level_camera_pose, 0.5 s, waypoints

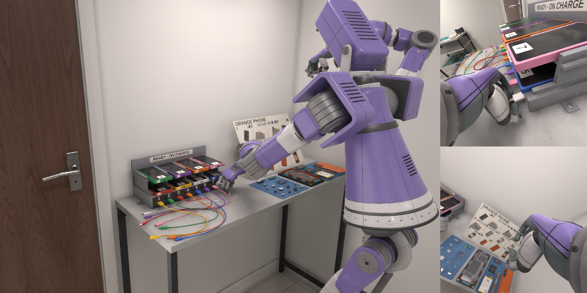R 432 97 1486, 0 100 0, -63 0 77, 11, tips 17 28 106, 17 66 108, 6 43 74, -10 40 66. L 26 568 1344, -22 94 26, 73 -2 68, 13, tips 18 -27 107, 17 -67 108, 6 -44 74, -10 -40 66. Base. Camera 1428, 0 27 96, 100 -1 0
R608524621500600500437500577011t500500500i500500500m500500500r500500500 L506642586478594526573498568013t500500500i500500500m500500500r500500500 B500500500

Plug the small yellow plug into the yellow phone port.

R608524622500600500437500577007t500504499i501496498m500500499 L509634583479594527576498565013i500501500
